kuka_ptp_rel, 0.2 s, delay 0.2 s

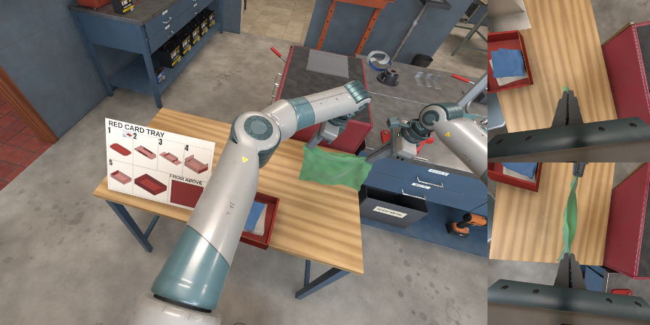R joints 94 24 -89 60 -85 80 -56, 817 -162 1056, 18 20 -96, 98 0 18, 3. L joints 99 3 -100 49 89 -88 -48, 810 56 1054, 18 16 -97, 98 -7 17, 2. Torso joints 733. Base. Camera 167 178 1650, 62 12 -78, 29 -95 8

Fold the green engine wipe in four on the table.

R: PTP_REL {A1 -1.42, A2 0.91, A3 -0.52, A4 2.05, A5 -2.01, A6 -3.24, A7 0.92}
R: GRIP(2.2)
L: PTP_REL {A1 -1.11, A2 1.29, A3 -0.79, A4 3.30, A5 -2.30, A6 2.81, A7 2.69}
